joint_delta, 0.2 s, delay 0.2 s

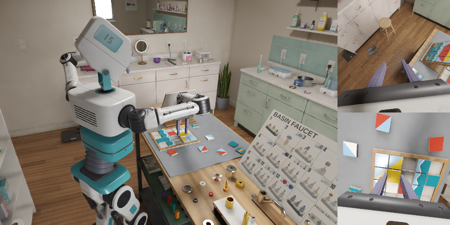R joints 102 41 -112 97 -83 75 -5, 483 -210 46, 0 0 -100, -85 52 0, 46. L joints 137 55 -102 101 95 -96 57, 503 321 370, 48 13 -87, 26 -97 0, 55. Torso joints 374. Base. Camera -624 -900 850, 72 52 -45, 59 -81 1

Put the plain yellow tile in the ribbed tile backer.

R492498497498494493502490 B500500500
